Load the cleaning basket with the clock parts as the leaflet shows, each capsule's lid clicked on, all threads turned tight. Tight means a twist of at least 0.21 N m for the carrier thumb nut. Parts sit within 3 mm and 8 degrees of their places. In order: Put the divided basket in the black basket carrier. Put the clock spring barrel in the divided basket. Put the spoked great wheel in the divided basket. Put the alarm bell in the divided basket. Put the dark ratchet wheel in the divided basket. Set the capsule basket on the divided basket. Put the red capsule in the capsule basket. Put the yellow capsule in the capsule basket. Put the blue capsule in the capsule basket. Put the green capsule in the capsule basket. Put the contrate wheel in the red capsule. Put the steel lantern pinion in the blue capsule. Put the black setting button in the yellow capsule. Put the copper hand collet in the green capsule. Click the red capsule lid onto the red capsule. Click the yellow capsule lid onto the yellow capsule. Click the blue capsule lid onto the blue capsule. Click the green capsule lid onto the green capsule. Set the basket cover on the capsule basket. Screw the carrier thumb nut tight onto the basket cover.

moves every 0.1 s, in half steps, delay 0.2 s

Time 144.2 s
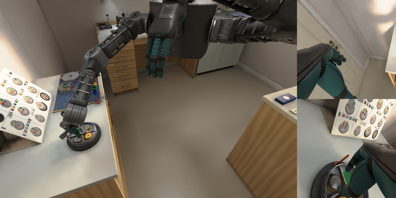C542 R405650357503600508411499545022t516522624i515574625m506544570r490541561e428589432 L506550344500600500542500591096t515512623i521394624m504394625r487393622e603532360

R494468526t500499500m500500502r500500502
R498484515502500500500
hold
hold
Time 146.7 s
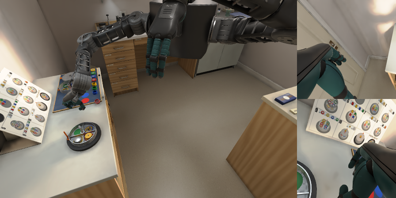C542 R394646396500600507401499515024t516519607i517573608m506543574r490540566e404585475 L506550345500600500542500591096t515512623i521394624m504394625r487393622e603533360

R474518601498468499500t500496500i500499500
R473516599498468499500t499496499i500496499m500500497r500500497
R473516599498468500500t500499500i500498500m500500501r499500500
R473518599496468501500m500500501r500500501
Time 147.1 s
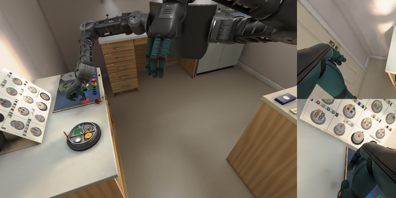C542 R388649417499600504400500490016t517525606i517567608m506543574r490540566e402575502 L506550345500600500542500591096t515512623i521394624m504394625r487393622e603533360

R474518601496468499500t501504500
R474516601498468499500t500501500i500498500
R473516599498470499500t500502499i500496499m500500498r500500497e543434564
R473518598498472499500i500499500m500501500r500500499
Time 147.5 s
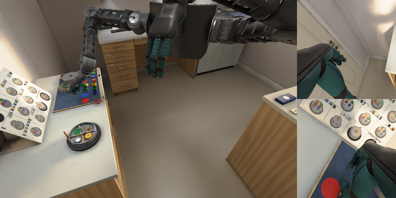C542 R383653439499600502406500467013t517527606i518566608m506543574r490540566e408558522 L506550345500600500542500591096t515512623i521394624m504394625r487393622e603533360

R474516593496474501500t500502500i500501500m500500501r500500501
R478516584498478500500
R483520564498484499500r500500501
R488522544500490498500
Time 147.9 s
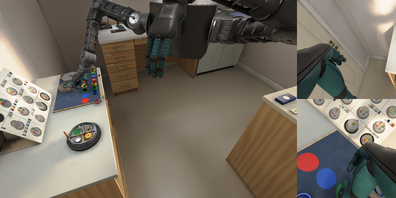C542 R377656459498600500414499449010t517529606i518565608m506543574r490540566e416546533 L506550345500600500542500591096t515512623i521394624m504394625r487393622e603533360

R493514522500496500500
hold
hold
R500500500
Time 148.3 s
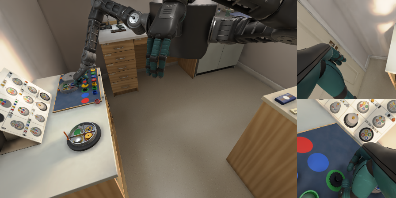C542 R375660467499600500418499443010t517529606i518565608m506543574r490540566e419543536 L506550345500600500542500591096t515512623i521394624m504394625r487393622e603533360

R502504500
R505516495
R506530490
R506534490
R503528495
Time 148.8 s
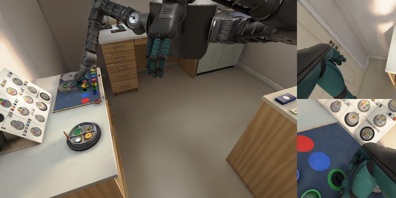C542 R375662466499600500418499443010t517529606i518565608m506543574r490540566e418545536 L506550345500600500542500591096t515512623i521394624m504394625r487393622e603533360

R502516500
hold
hold
hold
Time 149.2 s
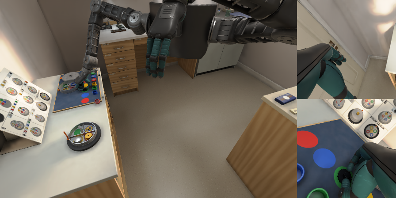C542 R376667465499600500418499443010t517529606i518565608m506543574r490540566e416549534 L506550345500600500542500591096t515512623i521394624m504394625r487393622e603533360

Rt500505500i500495500
hold
Ri500495500
Ri501495500
Rt500499500i500499500
Rt501499499i501498498m500500499r500500499
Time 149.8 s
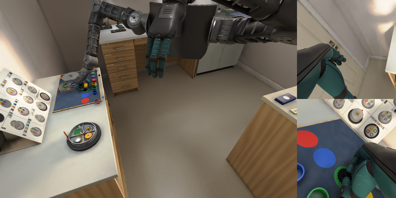C542 R376667465499600500418499443003t517534606i518560608m506543574r490540566e416549534 L506550345500600500542500591096t515512623i521394624m504394625r487393622e603533360

Rt501501498i501497497m500500497r500500497
Ri500497498
Rt500503499i500497500m500500497r500500497
Ri500497500m500500497r500500497
Rm500500497r500500497
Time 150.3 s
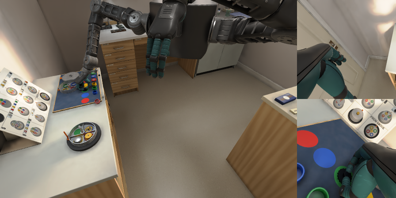C542 R376667466499600500418499443003t518533605i519559607m506543572r490540564e416549534 L506550345500600500542500591096t515512623i521394624m504394625r487393622e603533360

Rt500503499i501496498m500500497r500500497
Rm500500497r500501497
R500490498m500500497
R500470498
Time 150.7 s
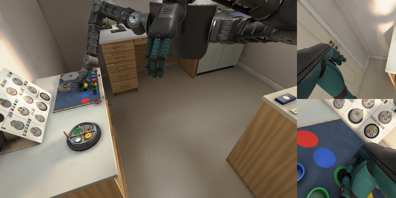C542 R376667466499600500418499443002t518534606i518558608m506543568r490540560e416549534 L506550345500600500542500591096t515512623i521394624m504394625r487393622e603533360

R504452483m500501498r500501499
R510446456500498500500
R517456428500496500500
R522474408500492500500
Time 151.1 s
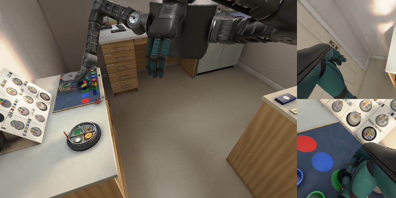C542 R376661464499600500417499444002t518534606i519558608m506544565r490542558e418546535 L506550345500600500542500591096t515512623i521394624m504394625r487393622e603533360

R524488397500490500500
R523494395500490500500
R523494395500488500500
R525494395500488500500
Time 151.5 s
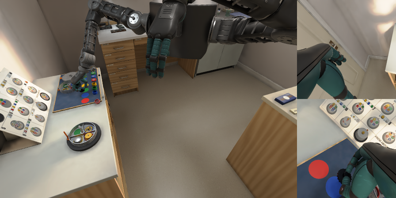C542 R381655446499600500420499439002t518534606i519558608m506544564r490542557e413548530 L506550345500600500542500591096t515512623i521394624m504394625r487393622e603533360

R526494397500488500500
R524494397498488500500
R524494397498488500500
R523494395500488500500
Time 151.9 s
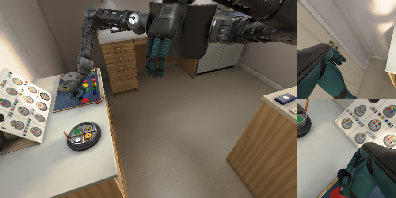C542 R386654424499600500426499433002t518534606i519558608m506544564r490542557e407560520 L506550345500600500542500591096t515512623i521394624m504394625r487393622e603533360

R525494395500488500500
R526494397500488500500e489552422
R524494397498490500500e492542419
R523492395498490500500e498542416
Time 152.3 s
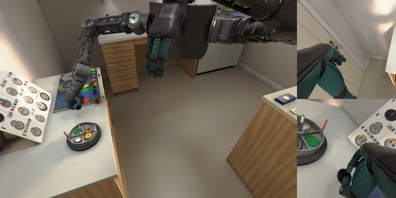C542 R391653402499600500432499427002t518534606i519558608m506544564r490542557e403573506 L506550345500600500542500591096t515512623i521394624m504394625r487393622e603533360

R523498402500490500500
R523504410500492500500
R516514432
R510526458498498500500
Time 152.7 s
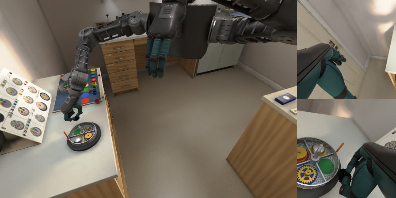C542 R396652380499600500438499422002t518534606i519558608m506544564r490542557e402582489 L506550345500600500542500591096t515512623i521394624m504394625r487393622e603533360

R504528483
R501516496
hold
R498500500
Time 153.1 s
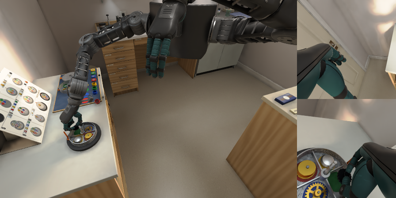C542 R399656370500600499440499420002t518534606i519558608m506544564r490542557e404588479 L506550345500600500542500591096t515512623i521394624m504394625r487393622e603533360

hold
R500500500
R500502500
R500516500
R502532500
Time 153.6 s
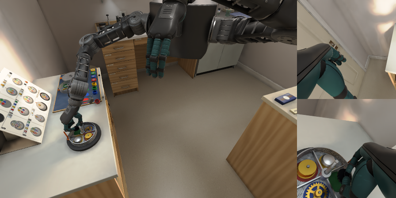C542 R399657370499600499440499420002t518534606i519558608m506544564r490542557e405588479 L506550345500600500542500591096t515512623i521394624m504394625r487393622e603533360

R502536501
R502530500
R500516500
hold
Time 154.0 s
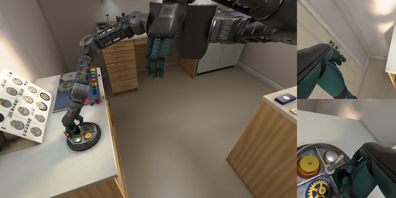C542 R399662370500600499440499420002t518534606i519558608m506544564r490542557e405590478 L506550345500600500542500591096t515512623i521394624m504394625r487393622e603533360

hold
R500502500t500502499i500497499
Rt500501500i500499500
Rt500499500i500501500
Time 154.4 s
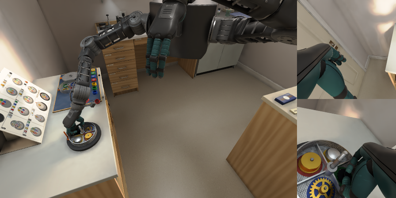C542 R399664370499600499440499420002t518534606i519558608m506544564r490542557e406591478 L506550345500600500542500591096t515512623i521394624m504394625r487393622e603533360

Rt500497500i500503499
Ri500502499
hold
R500500502
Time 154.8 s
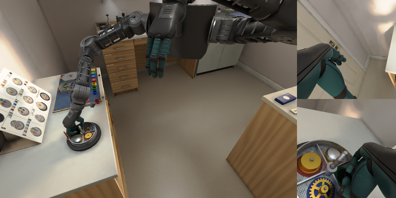C542 R399664370499600499440499420004t517533606i518560608m506544564r490542557e406591478 L506550344500600500542500591096t515512623i521394624m504394625r487393622e603533360

R500482502t501497501
R499460502i500502500
R492432510t500500501m500499503r500499502
R488420526m500499506r500499505
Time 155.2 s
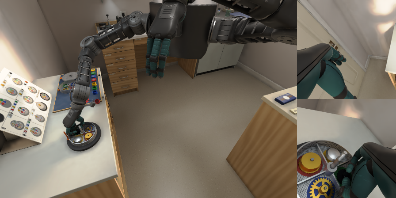C542 R400663370500600499440499420006t518531606i518561607m506544564r490542557e405590478 L506550345500600500542500591096t515512623i521394624m504394625r487393622e603533360

R475438558502506500500m500500506r500499505
R464470585502510500500m500500506r500499505
R455492600500514500500r500499504
R453502602500516500500m500500503
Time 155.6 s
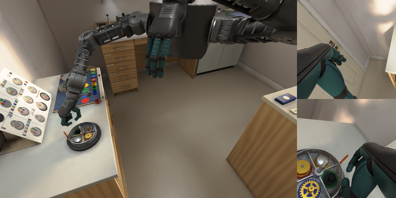C542 R396649376499600499438499421007t518531607i518562607m506543569r490541562e403584486 L506550344500600500542500591096t515512623i521394624m504394625r487393622e603533360

R453506602500516500500
R455506602500516500500
R455506602500518500500
R453506602502518500500
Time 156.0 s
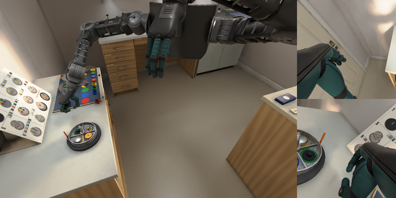C542 R387648397499600499430498428007t518531607i518562607m506543574r490540566e402574504 L506550344500600500542500591096t515512623i521394624m504394625r487393622e603533360

R453506602502520500500
R453506602500520500500
R453506602500518500500
R455506602500518500500e526456547
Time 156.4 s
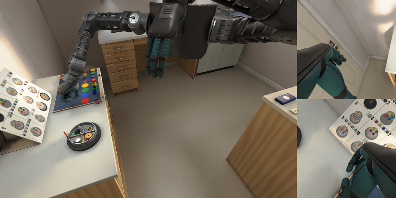C542 R377649419499600500421499439007t518531607i518562607m506543574r490540566e406562517 L506550345500600500542500591096t515512623i521394624m504394625r487393622e603533360

R455506602500520500500
R453506600500520500500
R453506602500518500500
R453504602500516500500
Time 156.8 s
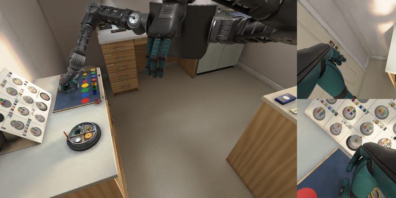C542 R367651441499600500413498450007t518531607i518562607m506543574r490540566e411552527 L506550345500600500542500591096t515512623i521394624m504394625r487393622e603533360

R456504598500514500500
R458506589500514500500
R467504572500512500500
R477502555502508500500
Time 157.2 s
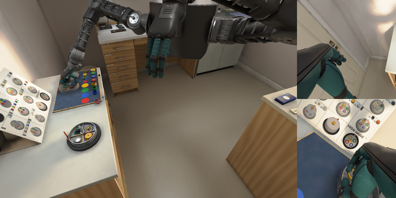C542 R357652462499600500408499461007t518531607i518562607m506543574r490540566e416545532 L506550345500600500542500591096t515512623i521394624m504394625r487393622e603533360

R487502530i499500501
hold
hold
hold
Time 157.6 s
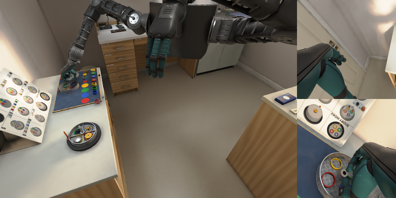C542 R352652474499600500406499467007t518531607i518562608m506543574r490540566e418542534 L506550345500600500542500591096t515512623i521394624m504394625r487393622e603533360

hold
Rt500497504i500504505m500500504
R500500500t500486514i499517515m499505523
Rt501471517i500531516m497528544
Rt499466511i506535508m498552543
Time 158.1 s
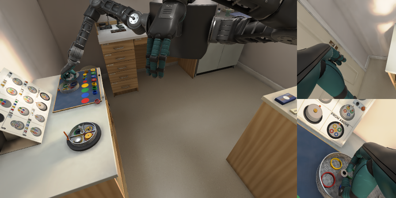C542 R352652474499600500406499467008t518530608i518564610m506543575r490540566e418543534 L506550345500600500542500591096t515512623i521394624m504394625r487393622e603533360

Rt498472502i505521501m499550524
Rt497485499i505508500m503535506
Rt498493499i502504499m503517500
hold
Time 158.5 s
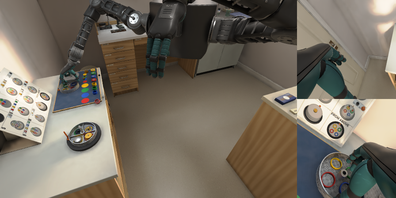C542 R352652474499600500406499467086t517494624i521602625m504590625r490540566e418543534 L506550345500600500542500591096t515512623i521394624m504394625r487393622e603533360

Ri501502499
R500502500t500506501i501496500m500495500
R502518501
R502534501500502500500i500499499m500495500
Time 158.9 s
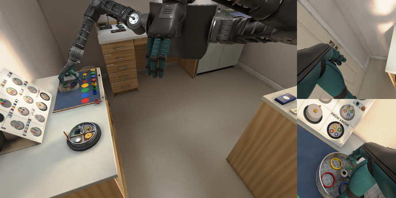C542 R352652474499600500406499467096t515488623i523603625m507607625r490540566e418543534 L506550345500600500542500591096t515512623i521394624m504394625r487393622e603533360

R502538501t500505501i500504499m500499500
R500532500t500500501i500504498m500499500
R500518500t500499500i500505498m500499500
R500506500i500503499
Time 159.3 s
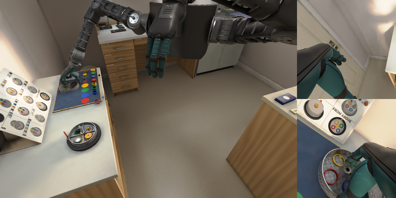C542 R352658474499600500405499468089t515495624i523596627m506601625r490540566e416546533 L506550345500600500542500591096t515512623i521394624m504394625r487393622e603533360

Ri501503499
hold
Rt500503500i500502499m500495500
Rt500503499i500503498
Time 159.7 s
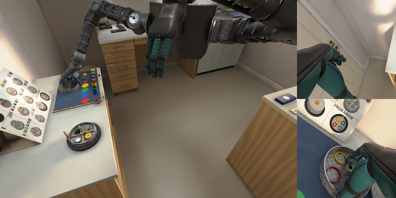C542 R352660474499600500405499467090t515494625i523597627m506600625r490540566e415548533 L506550345500600500542500591096t515512623i521394624m504394625r487393622e603533360

Rt500504500m500495500
Rt500504500m500495500
Rt500505500m500495500
Rt500505500m500495500
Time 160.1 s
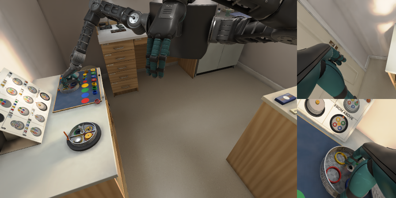C542 R352660474499600500405499467082t515498624i523595627m506595625r490540566e415548533 L506550345500600500542500591096t515512623i521394624m504394625r487393622e603533360

Rt500505500i500509498m500499500
Rt500505500i500506498m500497500
Rt500517500i500498500m500491499r500501498
Rt501529498i500490502m500485498r500500497
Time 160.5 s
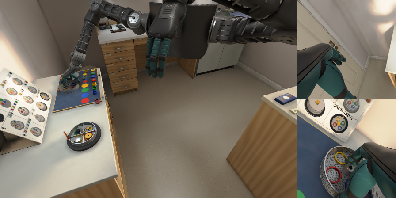C542 R352660474499600500405499467078t516502624i523599627m506592625r490540566e415548533 L506550345500600500542500591096t515512623i521394624m504394625r487393622e603533360

R500496500t501532497i500490502m500483498r500500497
R498482499t501533496i499493501m500481498r500500497
R501462496m500479497r500500497
R513446478t501530496m501477496r500500497
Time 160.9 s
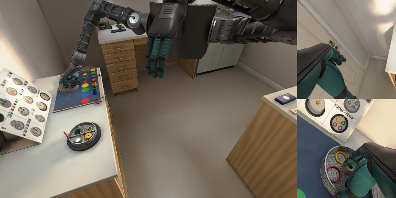C542 R352660474499600500405499467069t516507625i524590629m506592625r490540563e415547533 L506550345500600500542500591096t515512623i521394624m504394625r487393622e603533360

R528438454t500529496r500500497
R542452430
R551470417r500501498
R556482412
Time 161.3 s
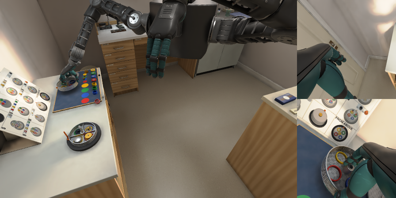C542 R356649468499600501405499468068t516508625i524589629m505593626r490540559e418543534 L506550345500600500542500591096t515512623i521394624m504394625r487393622e603533360

R556482410
R556482410r500501499
R556484412
R556484412500500498500
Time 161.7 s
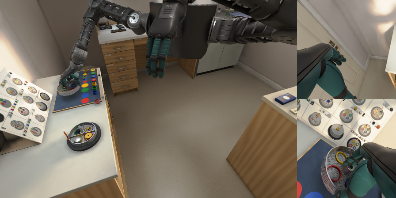C542 R368646449499600501405499468068t516508625i524589629m505593626r490541557e415546531 L506550345500600500542500591096t515512623i521394624m504394625r487393622e603533360

R556484410t499529496r499501499
R556482410
R556482410
R556484412
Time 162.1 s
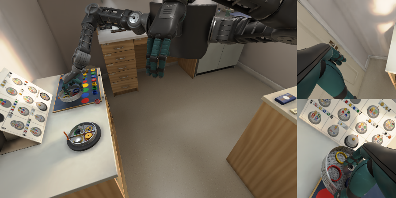C542 R381643431500600501405500468068t516508625i524589629m505593626r490543556e409555524 L506550345500600500542500591096t515512623i521394624m504394625r487393622e603533360

R556484412
R556484412
R556482410e486554413
R552484413e492546409
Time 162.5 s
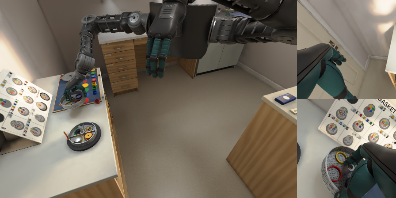C542 R393640412500600500405500468068t516508625i524589629m505593626r489543556e403568511 L506550345500600500542500591096t515512623i521394624m504394625r487393622e603533360

R549484418
R543488434
R534488448
R517492471
